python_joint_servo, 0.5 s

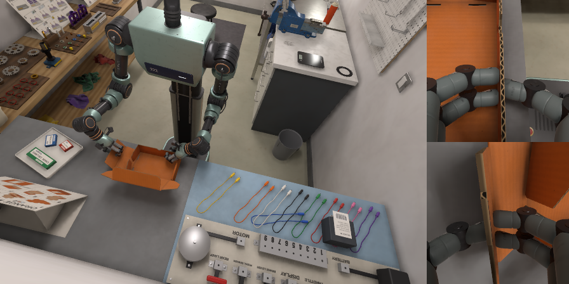R joints 1 12 104 39 -103 -84, 420 -189 905, 0 44 -90, -6 89 44, 0, tips 0 -13 128, 12 2 129, -12 2 130. L joints -18 -4 112 45 -91 2, 332 47 895, 5 -75 -66, -100 -4 -3, 0, tips 0 10 129, 12 -5 130, -12 -5 130. Torso joints 824. Base. Camera 863 344 1914, -56 -7 -83, -27 96 10
right.servo_j([0.023, 0.203, 1.823, 0.681, -1.789, -1.462])
right.gripper.move(0.000)
right.move_thumb(0.000, -0.013, 0.128)
right.move_index(0.012, 0.002, 0.129)
right.move_middle(-0.012, 0.002, 0.130)
left.servo_j([-0.306, -0.066, 1.948, 0.780, -1.586, 0.038])
left.gripper.move(0.000)
left.move_thumb(0.000, 0.010, 0.129)
left.move_index(0.012, -0.005, 0.130)
left.move_middle(-0.012, -0.005, 0.130)
torso.move(0.824)
base.move(0.000, 0.000, 0.000)

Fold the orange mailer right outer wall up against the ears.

right.servo_j([-0.025, 0.099, 1.996, 0.565, -1.807, -1.469])
right.move_thumb(0.000, 0.002, 0.119)
right.move_index(0.012, -0.011, 0.121)
right.move_middle(-0.012, -0.013, 0.120)
left.servo_j([-0.304, -0.084, 1.943, 0.763, -1.590, 0.031])
left.move_thumb(0.000, -0.006, 0.118)
left.move_index(0.012, 0.008, 0.122)
left.move_middle(-0.012, 0.008, 0.122)
